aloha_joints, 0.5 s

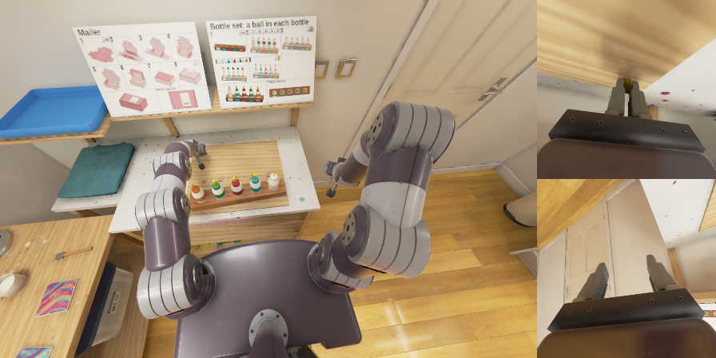R joints 23 1 46 119 1 -31 -1, 428 -350 195, 64 -29 -71, 41 91 0, 68. L joints 8 73 20 37 0 14 0, 724 284 41, 58 8 -81, -14 99 0, 13. Torso joints 795. Base. Camera 14 -9 807, 54 -7 -84, -13 -99 0
[0.142, 1.270, 0.351, 0.648, -0.006, 0.247, 0.004, 0.13, 0.409, 0.025, 0.795, 2.076, 0.020, -0.532, -0.012, 0.72, 0.795, 0.000, 0.000, 0.000]

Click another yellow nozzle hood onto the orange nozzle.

[0.124, 0.616, 0.721, 1.187, 0.042, 0.001, -0.039, 0.07, 0.408, 0.026, 0.795, 2.075, 0.022, -0.532, -0.013, 0.72, 0.795, 0.000, 0.000, 0.000]
